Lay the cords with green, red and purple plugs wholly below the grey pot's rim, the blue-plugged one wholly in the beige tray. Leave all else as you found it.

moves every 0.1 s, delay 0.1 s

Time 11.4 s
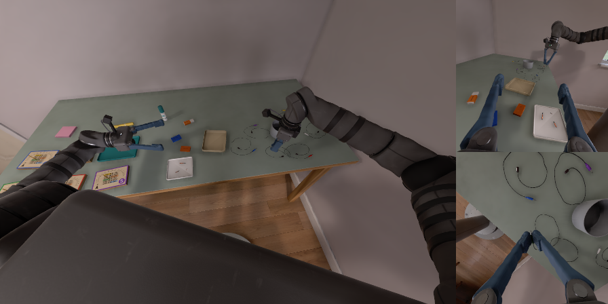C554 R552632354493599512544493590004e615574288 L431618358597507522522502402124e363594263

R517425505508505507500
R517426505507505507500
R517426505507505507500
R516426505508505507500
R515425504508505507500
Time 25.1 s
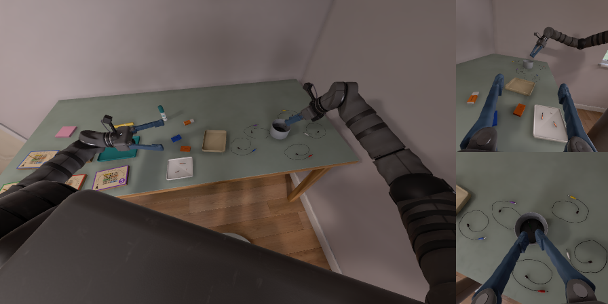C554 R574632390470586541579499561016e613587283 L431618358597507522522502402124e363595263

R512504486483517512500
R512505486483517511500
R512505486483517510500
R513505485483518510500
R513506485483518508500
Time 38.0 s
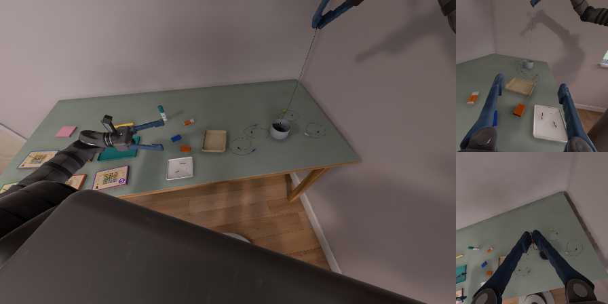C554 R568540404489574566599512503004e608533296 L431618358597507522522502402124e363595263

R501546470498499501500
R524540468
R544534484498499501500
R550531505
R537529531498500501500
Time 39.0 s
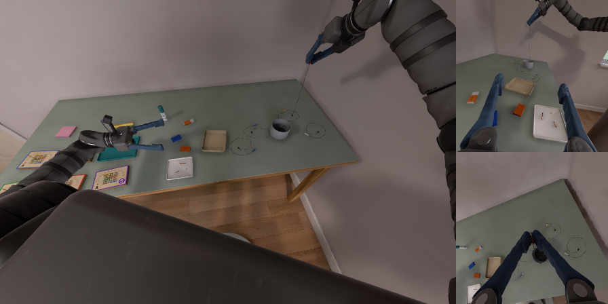C554 R574570412486577563599514504004e607550298 L431618358597507522522502402124e363595263

R455526471500500500500
R471527453499500500500e523525483
R499526447
R523527450
R544527469498499501500
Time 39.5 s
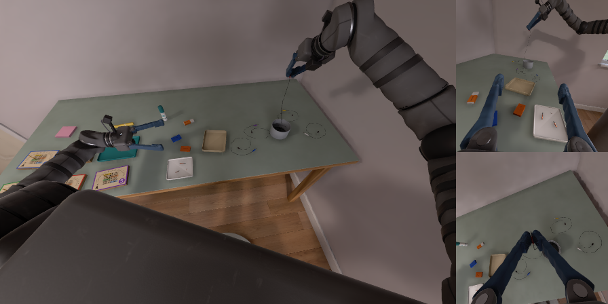C554 R561580399487576563599514503004e615559291 L431618358597507522522502402124e363594263

R554527491497499501500
R551527519
R538527539498500500500
R514527551
R489526553
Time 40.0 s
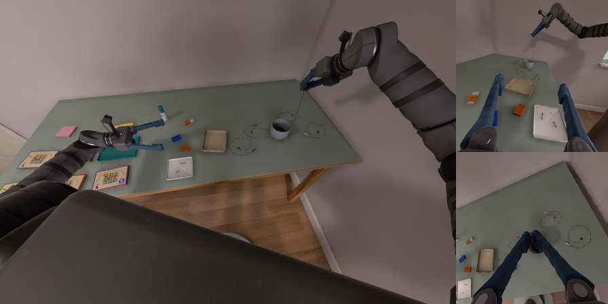C554 R578590399485578561599515504004e620563287 L431618358597507522522502402124e363595263

R465526540500501499500
R449526521500501499500
R446526494
R453526470499500499500
R475526452e522525478
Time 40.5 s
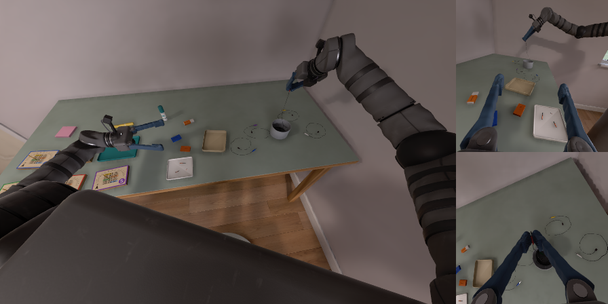C554 R565601411487579560599514503004e606568296 L431618358597507522522502402124e363595263

R499527445
R526527452498500501500
R544527468
R553526494498500500500
R551527518498500500500
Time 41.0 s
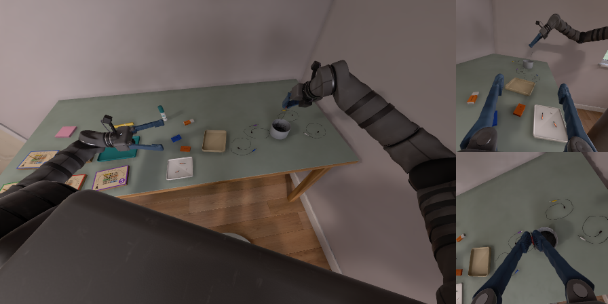C554 R566611395487579559599514503004e617575286 L431618358597507522522502402124e363595263

R535527539498500499500
R514527551
R486525551499500499500
R465525541
R456528515499501498500
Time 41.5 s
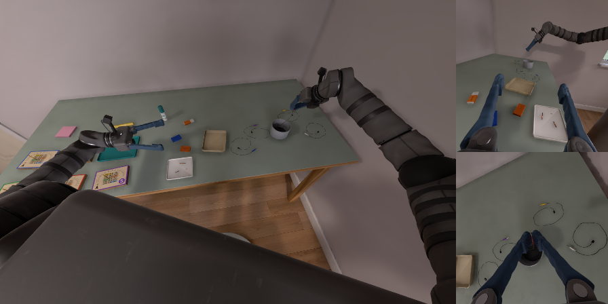C554 R578622407486581556599515503004e610576291 L431618358597507522522502402124e363595263

R460532488
R479540468498501499500
R498546462498500499500
R509550471497499500500
R510550484496499500500
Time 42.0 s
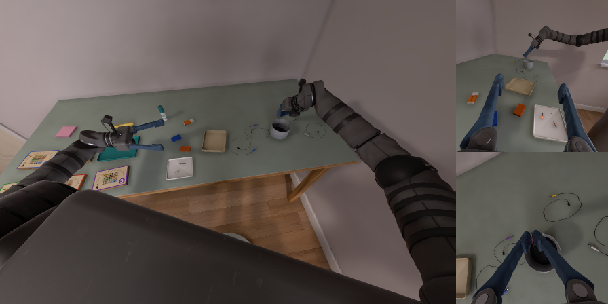C554 R567637403489583555599512502004e607585289 L431618358597507522522502402124e363595263

R505543493
R501534497
R499521498
hold
hold
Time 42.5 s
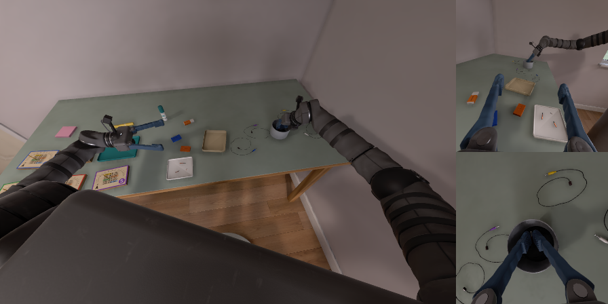C554 R569651400488584552599513502004e605590288 L431618358597507522522502402124e363595263

hold
hold
hold
hold
hold
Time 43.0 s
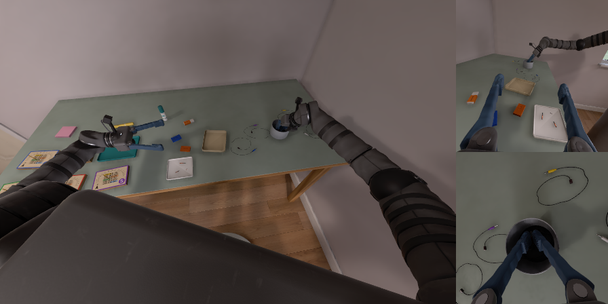C554 R569652400488584552599512502004e605590288 L431618358597507522522502402124e363595263

R500500500500500500510 L507502504500500502495
R500498499 L516505508500500504484
R501492497 L531509515501500507500
R501483494 L544513521501500510478
R503469489 L554516526501500513500
R504458484 L559518529501499515486
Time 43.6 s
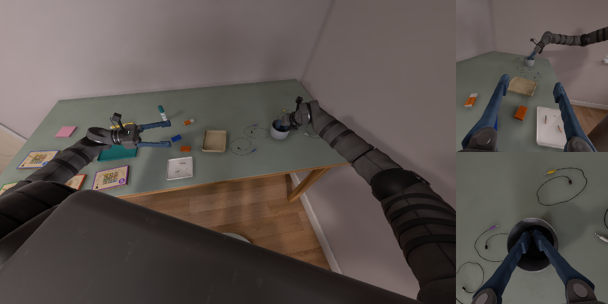C554 R569649399489584552599512502016e607589287 L441621363597514521521504402095e365595270

R509450476 L561519531501499516500
R516449468500500501500e536482478 L562519531502499516486
R528460460500500502500 L563519532502499516500
R538474454500500504500 L563519531502499517486
R545486450500500505500 L563518532502499517500
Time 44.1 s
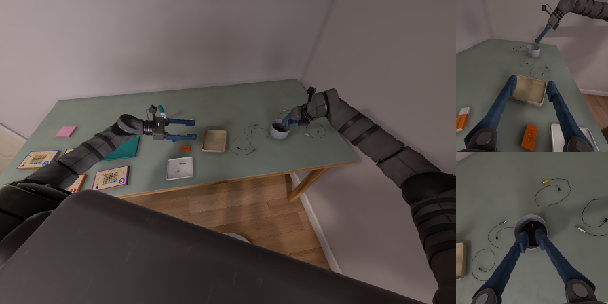C554 R575631388488584553599513502016e622583277 L465629375592533522519510402063e371597288

R548492448500500506500 L563518532501499517486
R549494447500500506500 L563518532501499516500
R550495448500500505500 L563519532501499516486
R548496449500500505500 L563519532502499517500
R545495453501500505500 L563519532502499517486e559505549
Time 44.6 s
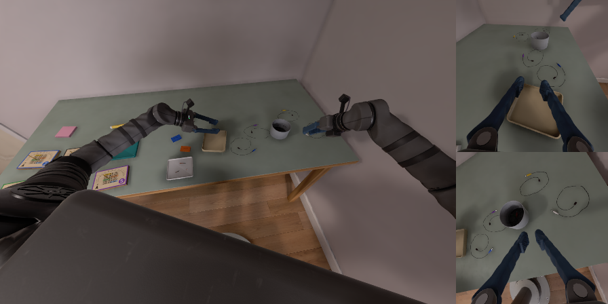C554 R592628370483583554598519501016e635582258 L488636387583550522517515403030e384599305

R537496461 L563518532502499517500
R528497471500500503500 L563518531502499516490
R516498483 L561517531502499516500
L557517529502499515495
L546513523501499513500
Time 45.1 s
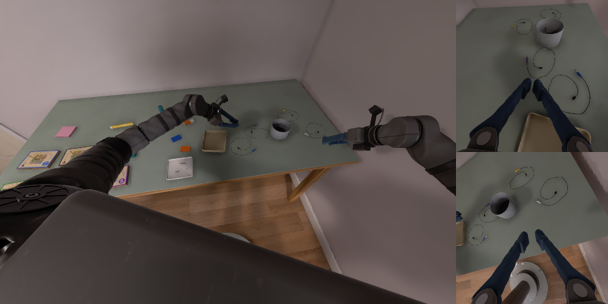C554 R606627355479581554597524501016e643578240 L513643399571567524513520403005e408600324

L534510517501499510500
L520506510
hold
hold
hold
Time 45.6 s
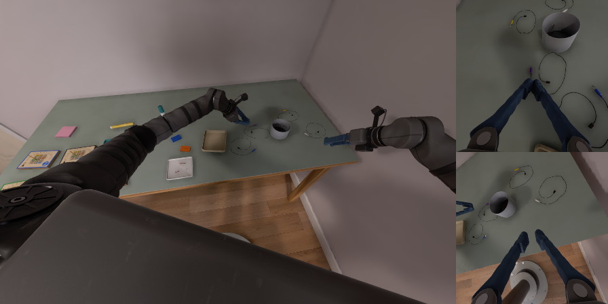C554 R606626355479581554597524501016e643577239 L526647406562575525511523403000e426597332

hold
hold
hold
L501505500
L501510500
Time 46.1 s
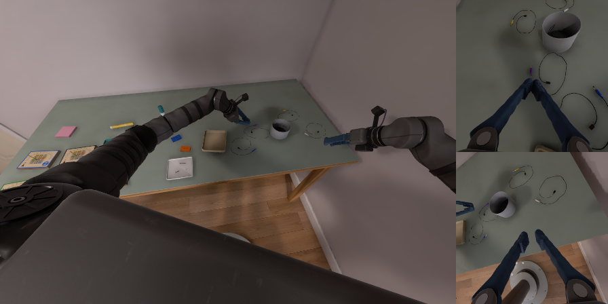C554 R606626355479581554597524501016e643577239 L526647406561575525512523403000e426597332

L502517500
L502520500
L502520501
L502517500
L502512500
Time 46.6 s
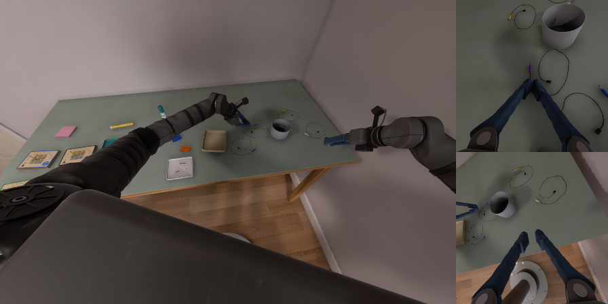C554 R606626355479581554597524501016e643577239 L527653406561575525511523403000e428599331

L500506499
L496503497
L490502493
L482502488
L474502484
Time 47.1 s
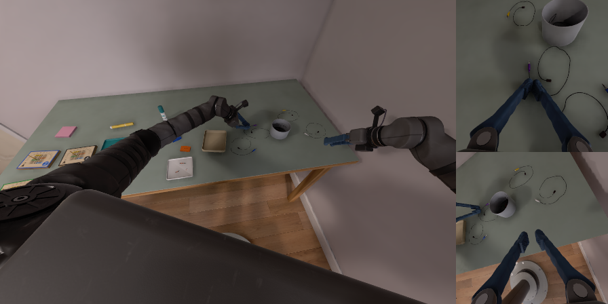C554 R606626355479581554597524501016e643577239 L527656405562574525512523403000e427600330

L470502481
L469502480
L473502482
L478501486
L486495491
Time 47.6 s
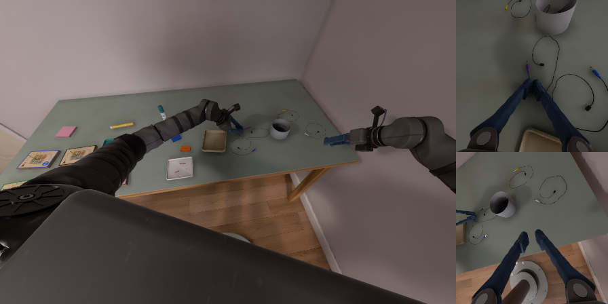C554 R606626355479581554597524501016e643577239 L516655398562574526512524404000e413601325

L492487495
L498478500497498503500e499491506
L503474504495494506510e508486513
L506481506492491509507
L508489508490488511508
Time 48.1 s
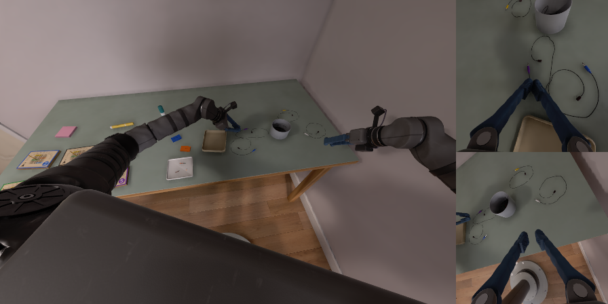C554 R606626355479581554597524501016e643577239 L513650397559576525513522403000e411599326

L509497508489486513500
L509500509488485514509
L509501509488485514500
L508500509488485514505
L508500509488485514500
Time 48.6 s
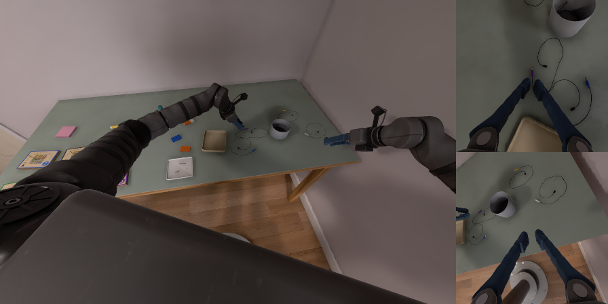C554 R606626355479581554597524501016e643577239 L517648401539589521530509405010e427590336

L509500509489485515500
L509500508489484515500
L509500508489485515504
L508500508489485514500
L508499507490487513500
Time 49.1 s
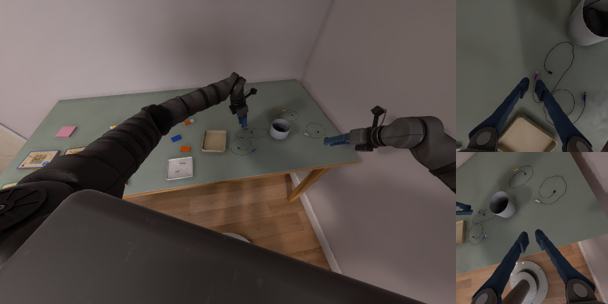C554 R606626355479581554597524501016e643577239 L520649404520597513546502411015e444582341

L507499506492489510500
L505499504494492508500
L502499502497495505500
L501500501
L500500500500499501500
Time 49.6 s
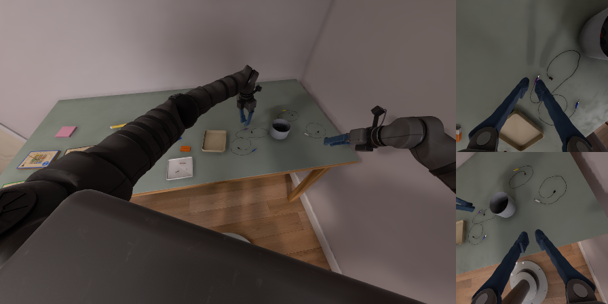C554 R606626355479581554597524501016e643577239 L522648406505600503558499419015e465574340

hold
hold
L501497499499502500500
L501493498499505501500
L502488496498509501500
L503485494498513502500
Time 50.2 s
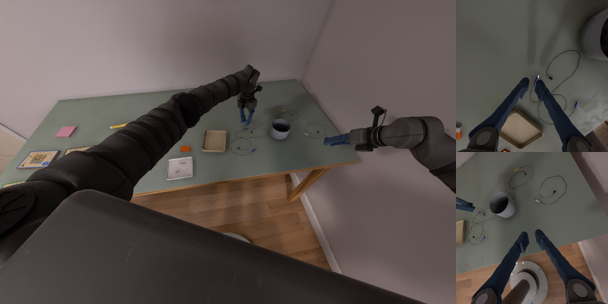C554 R606626355479581554597524501016e643577239 L522648406504600502558500418015e467573340

L503491494498515502500
L504499495499515502500
L503508497500512502500
L502513498501508502500
L500512499501505501500
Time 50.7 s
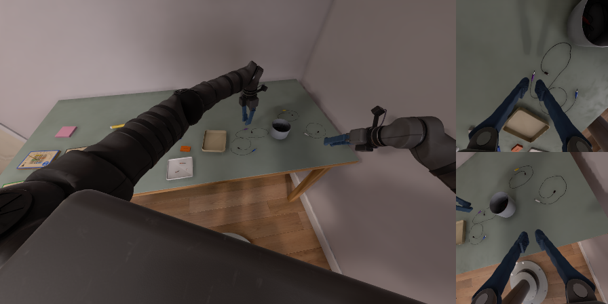C554 R606626355479581554597524501016e643577239 L524645404502600500542499409015e469570340

L500508499
hold
hold
hold
hold
L501506500
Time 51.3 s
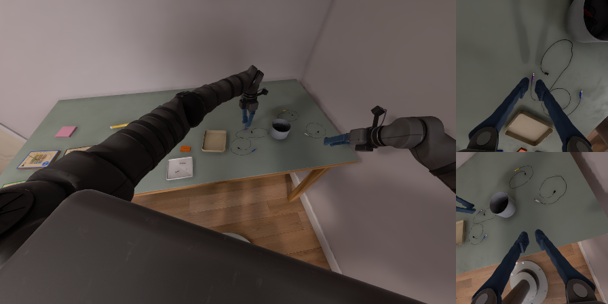C554 R606626355479581554597524501016e643577239 L524648404501600501538500407015e470572340

L502512500
L502520500
L501524500
L501524500
L501520500
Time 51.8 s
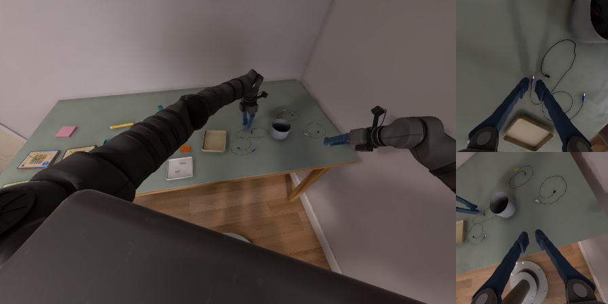C554 R606626355479581554597524501016e643577239 L524654404501600501538500407015e475574337

L500513500
L500507500
hold
L499504500500500500492
L499504500500500500492
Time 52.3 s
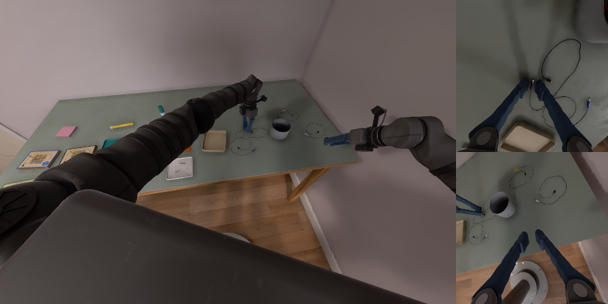C554 R606626355479581554597524501016e643577239 L525658404501600501538500407015e477575336

L499504500500500500492
hold
L500504500500500500494
hold
hold
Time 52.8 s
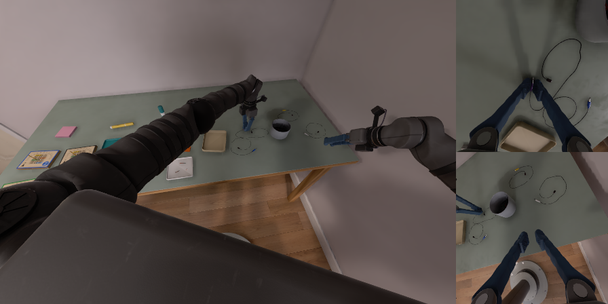C554 R606626355479581554597524501016e643577239 L524658404501600501538500407004e478575336

hold
hold
L500497501
L500490501
L500477501501500498500
L501463500502500497500
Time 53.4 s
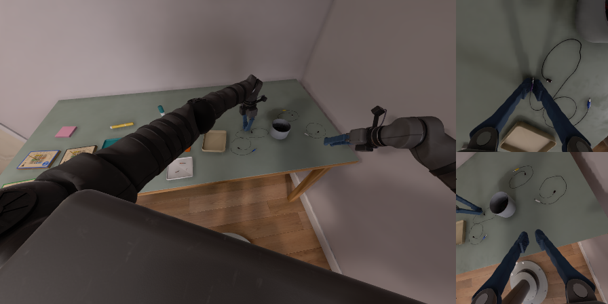C554 R606626355479581554597524501016e643577239 L525657404501600501538500407003e475574337

L501449499502500494500e452490518
L503437497502499492500
L505429496502499491500
L506425495502499491500
L507424494502499491500
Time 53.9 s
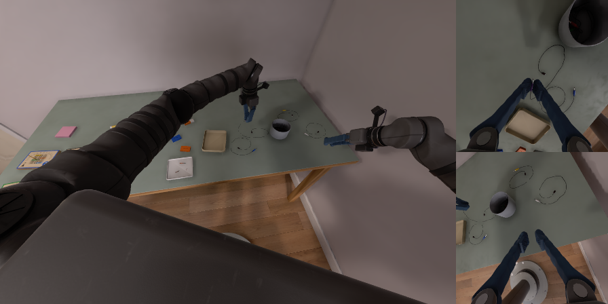C554 R606626355479581554597524501016e643577239 L526635403510599505539501408003e456568344

L508424494502499491500
L508424494503499492500e481473506
L509424494503499492500
L508425494504499491500
L507425495505499491500
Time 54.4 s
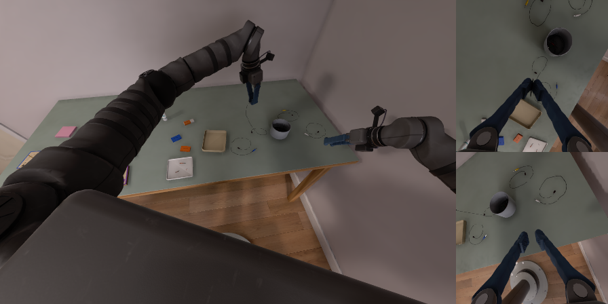C554 R606626355479581554597524501016e643577239 L529605401521597510540501408003e448557346

L506425496506499490500
L506424497507498490500
L504424498508498490500e489475500
L503424499508498490500
L506423500507499491500
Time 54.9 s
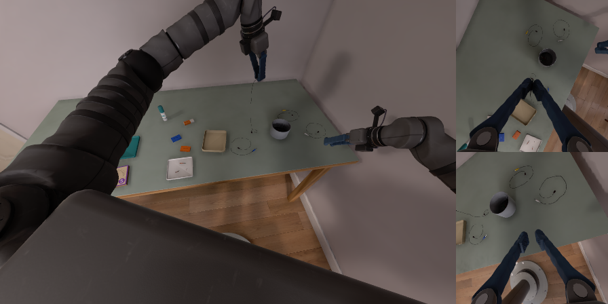C554 R606626355479581554597524501016e643577239 L531574399534592519542504410003e443546347

L510424501506499492500
L519428500506498492500
L528435500507498491500
L538448500508498489500
L544462500509498487500e525499498
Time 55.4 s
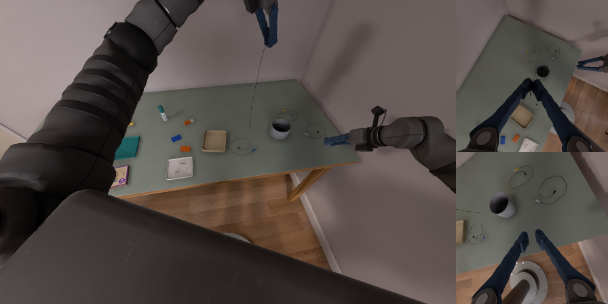C554 R606626355479581554597524501016e643577239 L537546400543586528545506411003e448533345

L547475500509498487500
L548483500508498488500
L548490500506499491500
L548495500505499494500
L548498500e535494491
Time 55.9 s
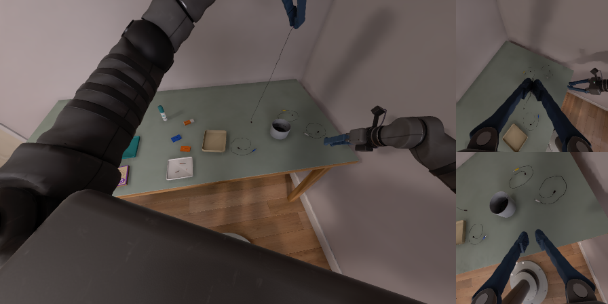C554 R606626355479581554597524501016e643577239 L556537400555575537548508413003e460535344

L546499499503499498500e535490489
L540499499
L533500500502500499500
L522500500502500499500
L514500500
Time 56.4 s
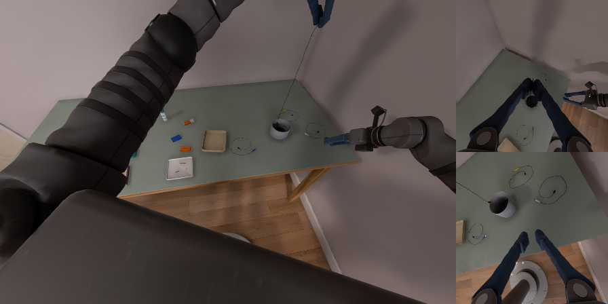C554 R606626355479581554597524501016e643577239 L571536399556573539549510413003e471531341

hold
hold
hold
hold
hold
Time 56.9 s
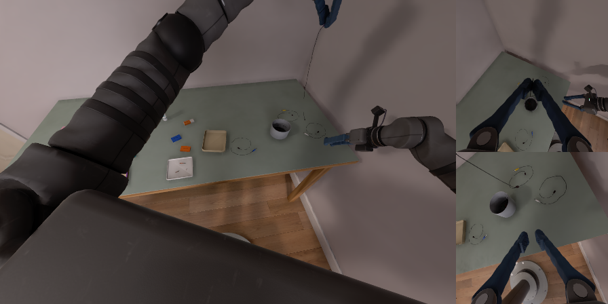C554 R606626355479581554597524501016e643577239 L575536399557572541549510413003e474531339

hold
hold
hold
hold
hold
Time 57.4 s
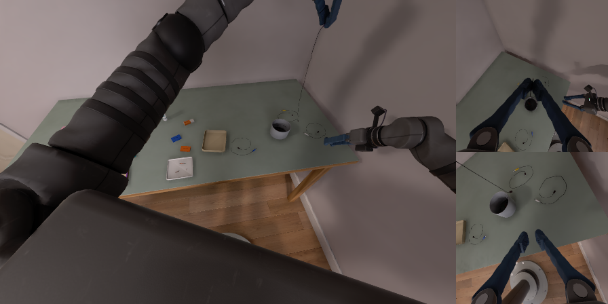C554 R606626355479581554597524501016e643577239 L575537399557572540549510413003e474531339

hold
hold
hold
hold
hold
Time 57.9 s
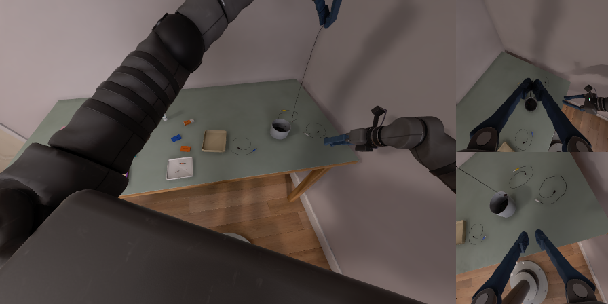C554 R606626355479581554597524501016e643577239 L575537399557572540549510413003e474531339

hold
hold
hold
hold
hold
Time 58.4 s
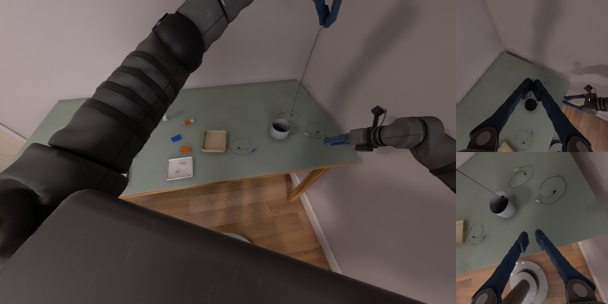C554 R606626355479581554597524501016e643577239 L575536399557572540549510413003e474531339

hold
hold
hold
hold
hold
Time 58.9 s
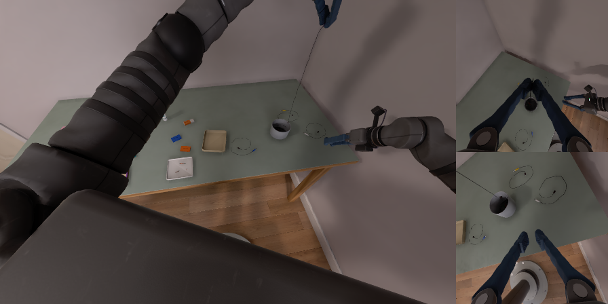C554 R606626355479581554597524501016e643577239 L575536399557572540549510413003e474531339

hold
hold
hold
hold
hold
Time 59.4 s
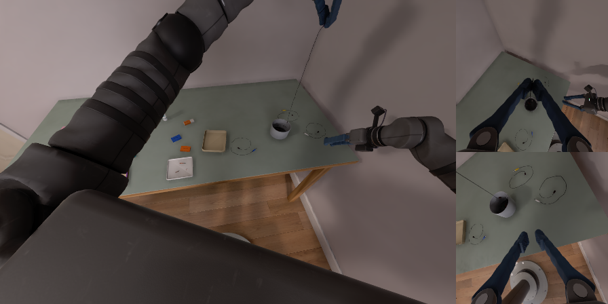C554 R606626355479581554597524501016e643577239 L575536399557572540549510413003e474531339

hold
hold
hold
hold
hold
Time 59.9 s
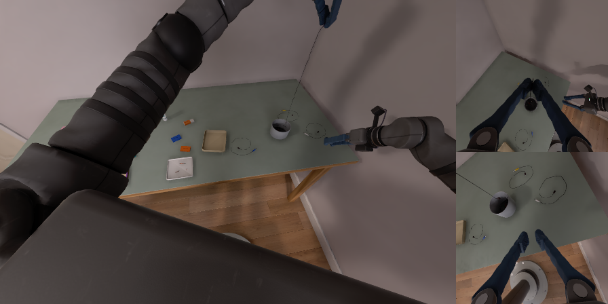C554 R606626355479581554597524501016e643577239 L575536399557572540549510413003e474531339

hold
hold
hold
hold
hold
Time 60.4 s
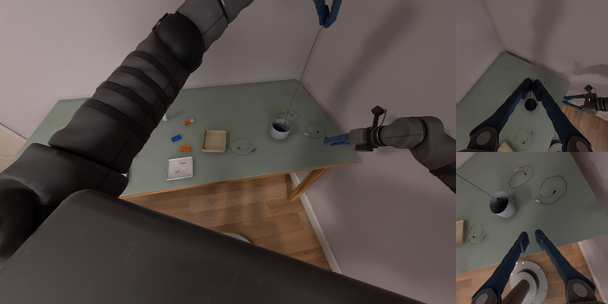C554 R606626355479581554597524501016e643577239 L575536399557572540549510413003e474531339

hold
hold
hold
hold
hold
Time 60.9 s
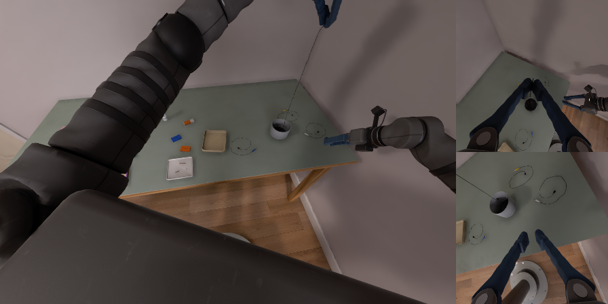C554 R606626355479581554597524501016e643577239 L575536399557572540549510413003e474531339

L506513496
L510528490
L505543481
L493549476e467534515
L473545488
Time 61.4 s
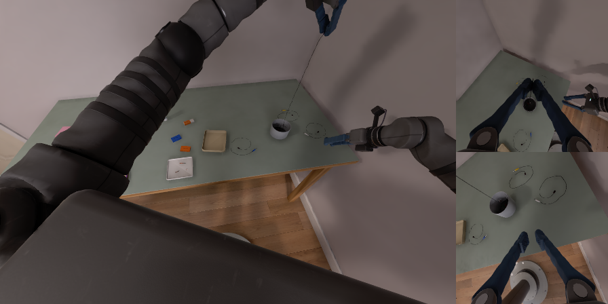C554 R606626355479581554597524501016e643577239 L577543397556572541549511413003e473536341

L461540506
L467535531
L484532546
L512529547
L535527537
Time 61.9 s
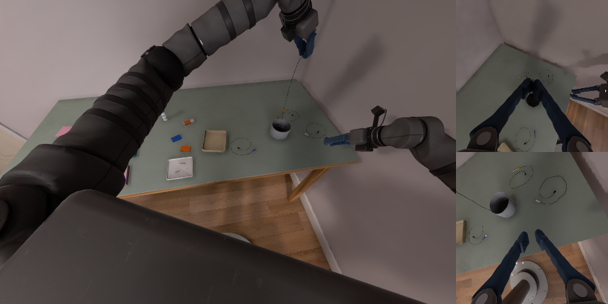C554 R606626355479581554597524501016e644577239 L567560403557572540548510413003e462547345

L549526513
L553526489
L540526465
L522526450501499500500
L494526447e466521511
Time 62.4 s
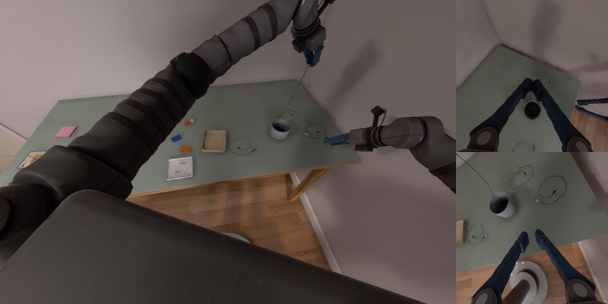C554 R606627355479581554597524501016e643577239 L582570405556572540549510413003e476549340

L470526454
L452527475
L444528498498501501500
L452528525
L468528545498501502500
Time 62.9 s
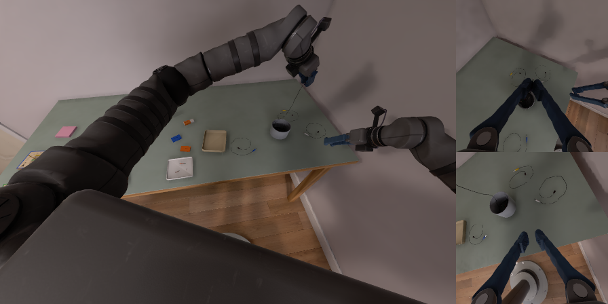C554 R606626355479581554597524501016e644577239 L573580390556571542549511414003e458558345

L494527554
L519527551499500501500
L540526534500499501500
L553526513500499501500
L551526486
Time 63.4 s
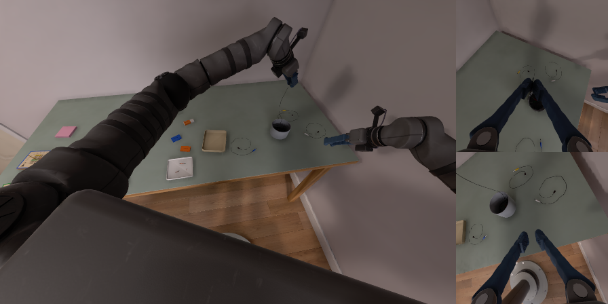C554 R606626355479581554597524501016e643577239 L573592409555574538548509413003e468560342

L541526464501499501500
L518526449
L494526445500500501500e471526505
L468527457e452527509
L451527474497501501500e444525509
